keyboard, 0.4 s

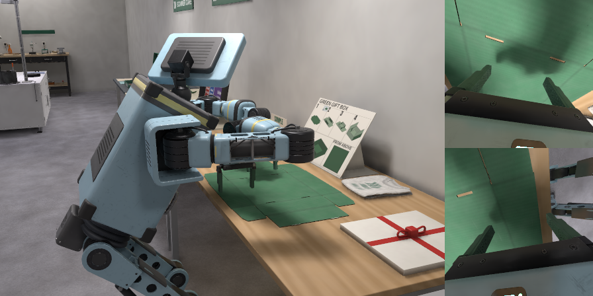R 44 556 1450, 0 100 0, -95 0 -31, 110. L 155 550 1644, 5 97 -25, 93 5 38, 110. Base. Camera 1404, 0 27 96, 100 1 0

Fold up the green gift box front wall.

L> d5 f4 w3 i3 e3 l1
